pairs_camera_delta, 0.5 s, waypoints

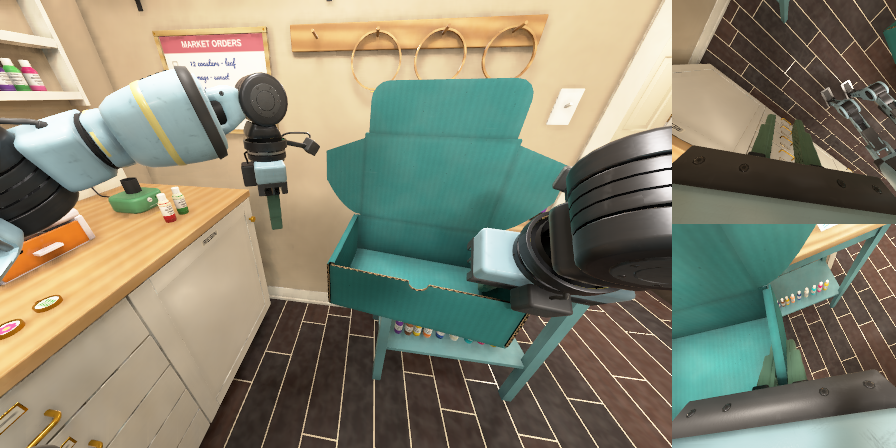R 217 84 309, 18 43 88, 95 15 -27, 9. L -121 -10 449, -2 87 50, 32 48 -82, 24. Base. Head 18 30. Camera 1239, 0 -87 -50

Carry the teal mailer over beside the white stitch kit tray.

R: position x=+1 y=+0 z=+1 rotation rx=+0.0 ry=-0.1 rz=+0.2 grip=-9 | L: position x=+1 y=+0 z=+0 rotation rx=-0.1 ry=+0.0 rz=+0.1 | base forward=+138 left=-23 turn_left=-15.4
